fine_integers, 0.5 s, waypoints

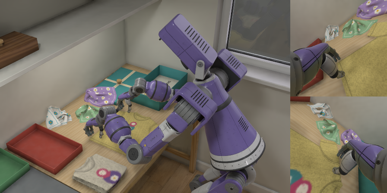R 601 -87 41, 0 0 -100, 100 0 0, 43, tips 15 18 124, 21 76 125, 4 76 125, -12 77 122. L 601 185 41, 0 0 -100, -100 0 0, 44, tips 15 -17 125, 21 -76 126, 4 -77 125, -12 -77 122. Base. Camera -424 1304 1281, 44 -70 -55, -85 -53 0
60132,-8732,4081,-22201,-22199,32,4330,1523,1795,12404,2097,7617,12536,410,7633,12490,-1241,7709,12174,60054,18547,4094,22194,-22205,-13,4418,1482,-1721,12458,2095,-7619,12555,411,-7660,12536,-1241,-7730,12166,0,0,0

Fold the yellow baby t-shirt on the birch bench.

60189,-8822,1569,-22220,-22210,0,4382,1472,1689,12360,2093,7668,12507,410,7639,12486,-1243,7693,12172,60130,18558,1560,22215,-22212,0,4427,1480,-1691,12461,2092,-7595,12606,411,-7633,12583,-1244,-7713,12163,-6,-3,0
